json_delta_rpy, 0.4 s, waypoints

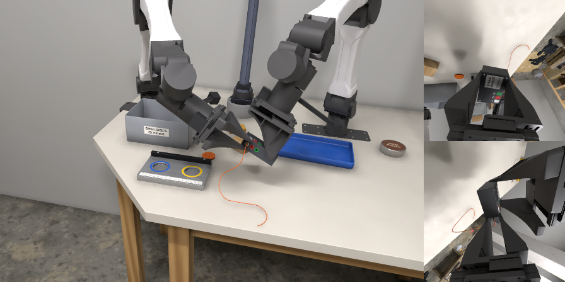R 430 56 127, 11 86 -50, -21 51 83, 19. L 404 116 98, 23 -42 -88, 97 2 25, 49. Camera 1067 108 483, -86 -16 -49, -21 98 4

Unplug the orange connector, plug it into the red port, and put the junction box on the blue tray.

{"right": {"position": {"x": 0.6, "y": -0.3, "z": -1.2}, "rotation": {"roll": -0.4, "pitch": -0.3, "yaw": -0.2}, "grip": 0.00}, "left": {"position": {"x": 0.0, "y": 0.0, "z": -0.1}, "grip": 0.52}}
